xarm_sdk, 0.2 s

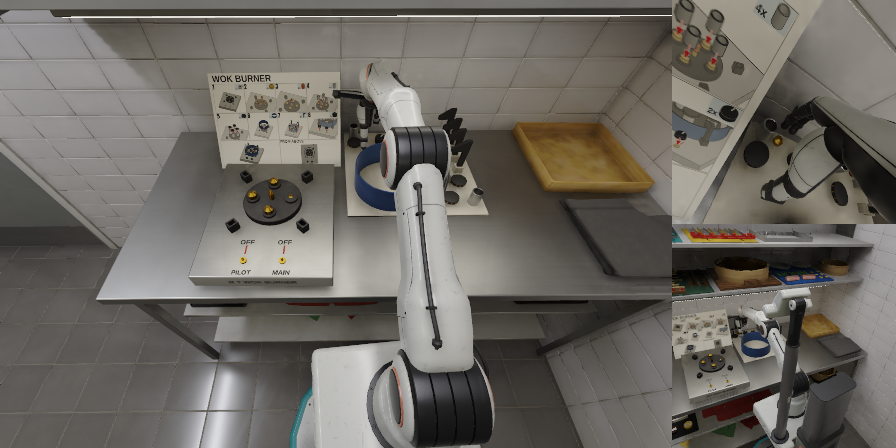R 921 -44 61, -1 0 -100, 98 -22 -1, 114, tips 21 -2 177, 33 134 178, 9 134 178, -14 57 94, -30 55 85. Base. Camera 18 149 711, 60 -6 -80, -10 -100 0
arm.set_servo_cartesian([921.0, -44.5, 60.5, -179.4, 0.2, 77.5])
arm.set_gripper_position(711)
arm.move_thumb(21.0, -1.5, 176.6)
arm.move_index(33.3, 133.8, 178.0)
arm.move_middle(9.4, 133.6, 177.6)
arm.move_ring(-13.9, 57.1, 94.0)
arm.move_little(-30.2, 55.1, 84.9)
base.move(0.0, 0.0, 0.0)

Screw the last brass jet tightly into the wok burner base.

arm.set_servo_cartesian([921.6, -44.2, 55.9, -179.7, 0.2, 77.5])
arm.set_gripper_position(709)
arm.move_thumb(21.1, -0.8, 176.6)
arm.move_index(33.3, 133.9, 178.0)
arm.move_middle(9.4, 133.8, 177.7)
arm.move_ring(-13.9, 57.2, 94.0)
arm.move_little(-30.6, 55.9, 84.5)
base.move(0.1, 0.0, 0.0)
